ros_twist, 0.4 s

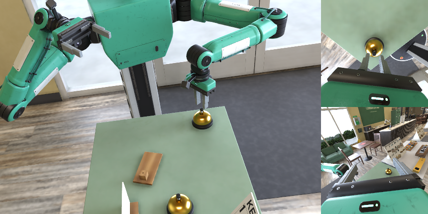R 481 -222 454, 82 54 -17, 55 -84 -3, 110. L 491 116 99, 1 -1 -100, -94 -35 0, 30. Camera 1374 -256 878, -76 18 -63, 32 94 -12

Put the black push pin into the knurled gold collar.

right_twist: {linear: {x: 0.000, y: 0.000, z: 0.000}, angular: {x: 0.00, y: 0.00, z: 0.00}}
right_gripper: {position: 0.110}
left_twist: {linear: {x: -0.065, y: 0.038, z: 0.104}, angular: {x: -0.27, y: -0.21, z: 0.25}}
left_gripper: {position: 0.030}
